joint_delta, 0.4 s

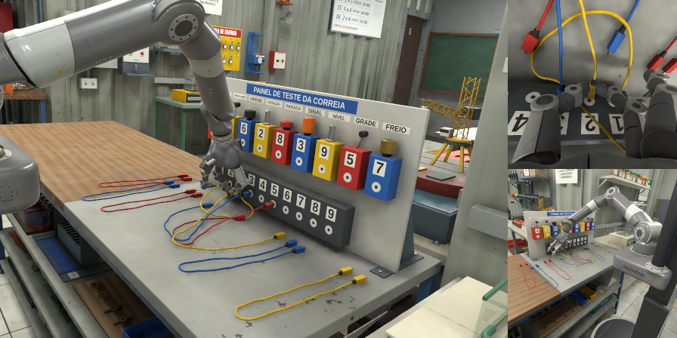R joints 23 60 46 90 -75 40 -57, 751 118 59, 34 12 -93, -15 99 7, 7, tips 0 -16 174, 30 95 176, 0 14 176, -30 95 176. Torso joints 839. Base. Camera -18 -828 467, 65 71 -27, 75 -65 9

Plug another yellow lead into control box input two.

R499503505483510513478493t500528485i500500500m500458474r500500500 B500500500
